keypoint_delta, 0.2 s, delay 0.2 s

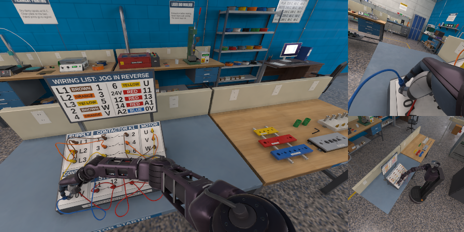R -441 574 243, -29 89 -36, -95 -21 25, 1, tips 11 30 104, 13 49 106, 6 38 52, -8 36 47, -18 35 43. Base. Head -43 35. Camera 668, 0 57 82, 100 0 0

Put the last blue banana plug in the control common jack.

R499508504498499500507502498t504521491i504478490m500500500r500500500l500499500 B500500500 E501500
